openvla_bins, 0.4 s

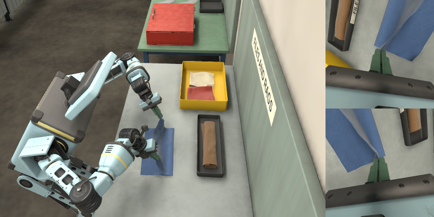R -32 230 1513, 53 53 66, 85 -29 -44, 2. L -15 39 1739, 51 77 39, -86 42 28, 2. Base. Camera 1276, -3 -76 -65

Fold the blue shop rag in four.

113 140 139 129 138 120 0 113 139 139 125 133 117 2 128 128 128
